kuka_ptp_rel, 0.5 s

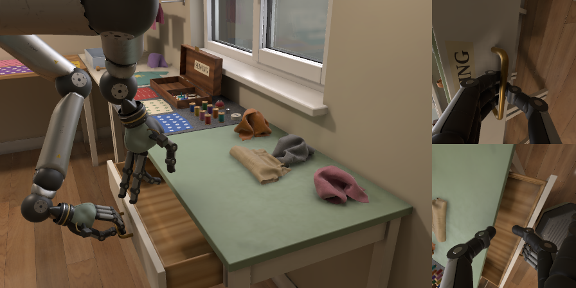R joints 96 44 -116 129 -66 -31 -29, 461 -190 905, 35 1 -94, -88 -34 -33, 26, tips 0 -23 145, 23 102 129, 0 21 147, -23 103 129. L joints 50 -5 -148 83 2 -93 146, 369 -5 659, 85 0 -53, -53 0 -85, 0, tips 0 3 143, 23 -3 145, 0 -4 146, -23 -3 145. Torso joints 775. Base. Camera 237 -996 1327, 38 84 -39, 91 -41 -1

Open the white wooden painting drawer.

R: PTP_REL {A1 -0.02, A2 0.00, A3 0.00, A4 -0.08, A5 0.05, A6 0.04, A7 -0.09}
R: GRIP(26.4)
L: PTP_REL {A1 -3.94, A2 -0.96, A3 0.11, A4 2.01, A5 -6.39, A6 -5.16, A7 6.30}
L: SET_thumb({thumb_x 0.0, thumb_y -1.1, thumb_z -0.1})
L: SET_ring({ring_x 0.0, ring_y 1.0, ring_z -0.5})
